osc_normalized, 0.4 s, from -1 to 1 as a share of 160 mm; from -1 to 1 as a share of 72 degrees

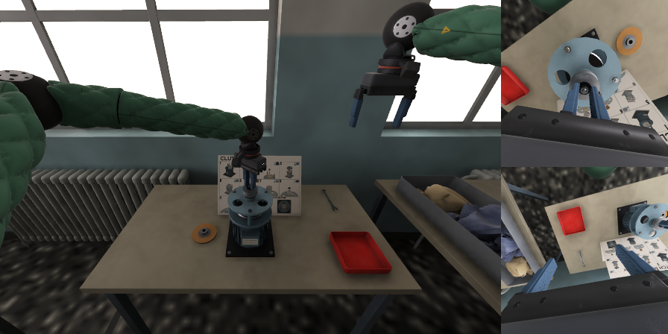R 663 -345 541, 0 0 -100, 0 100 0, 110. L 721 0 290, 0 0 -100, 66 75 0, 20. Base. Head 0 30. Camera 154 -3 700, 86 0 -51, 0 -100 0

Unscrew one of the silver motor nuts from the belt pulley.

[0.000, 0.000, 0.000, 0.000, 0.000, 0.000, -1.00, 0.000, 0.001, -0.001, 0.000, -0.004, -0.664, 0.63, 0.000, 0.000, 0.000, 0.000, 0.000]
